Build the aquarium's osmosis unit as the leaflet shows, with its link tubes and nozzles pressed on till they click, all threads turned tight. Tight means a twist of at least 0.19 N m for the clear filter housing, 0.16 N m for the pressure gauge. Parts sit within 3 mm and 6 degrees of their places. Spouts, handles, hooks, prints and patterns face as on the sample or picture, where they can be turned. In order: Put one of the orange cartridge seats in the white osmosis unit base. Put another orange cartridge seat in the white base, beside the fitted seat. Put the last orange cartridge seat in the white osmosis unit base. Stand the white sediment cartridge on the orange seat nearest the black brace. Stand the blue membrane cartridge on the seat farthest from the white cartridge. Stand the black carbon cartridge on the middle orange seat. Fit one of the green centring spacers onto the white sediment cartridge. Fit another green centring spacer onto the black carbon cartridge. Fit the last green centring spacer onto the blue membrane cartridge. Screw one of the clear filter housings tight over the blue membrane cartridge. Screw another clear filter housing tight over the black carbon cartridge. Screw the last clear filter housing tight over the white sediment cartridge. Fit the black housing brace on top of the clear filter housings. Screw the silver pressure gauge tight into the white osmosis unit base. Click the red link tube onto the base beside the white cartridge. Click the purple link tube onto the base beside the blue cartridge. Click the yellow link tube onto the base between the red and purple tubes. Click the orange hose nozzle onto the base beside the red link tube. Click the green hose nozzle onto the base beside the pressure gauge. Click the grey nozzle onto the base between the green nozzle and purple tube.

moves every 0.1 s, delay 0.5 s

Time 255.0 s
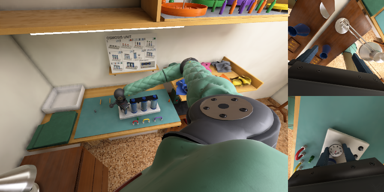C546 R456696385500600501441500581042e573594397 L339585219501600500573499568110e362520095 E457546

R501499500500532500509
R501499501500506500500
R501499500500476500500
R502499500500454500500
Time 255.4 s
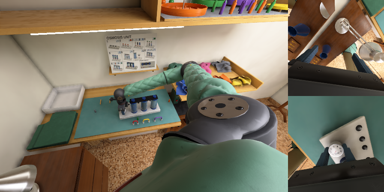C546 R456696385501600500521500598042e575599395 L339586219501600500573499568110e362520095 E457546

R501499500500446501500e492489506
R502499500500444500500
R502499500500444500500
R501499499499444500500
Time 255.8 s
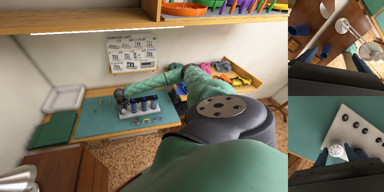C546 R456696385501600500542499591051e575600395 L339586219501600500573499568110e362520095 E457546

R501498500499444500500e490489506
R502499500500448500488
R501499500500470500500
R501499499500495500500
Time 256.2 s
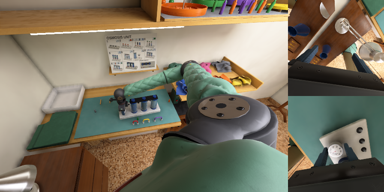C546 R456696385500600501472499596051e573595397 L339586219501600500573499568110e362520095 E457546

R501499500500524500500
R501499500500545500500
R501499500500556501500
R501499500500557501500e500511496
